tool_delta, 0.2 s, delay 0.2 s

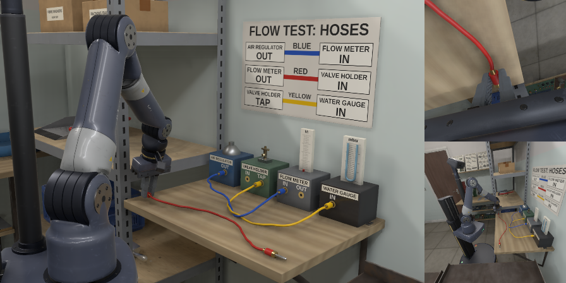R -194 453 1339, -17 96 21, -77 0 -63, 14. Base. Camera 1345, 0 21 98, 100 -1 0

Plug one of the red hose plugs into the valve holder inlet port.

R500473453507501529486 B500500500
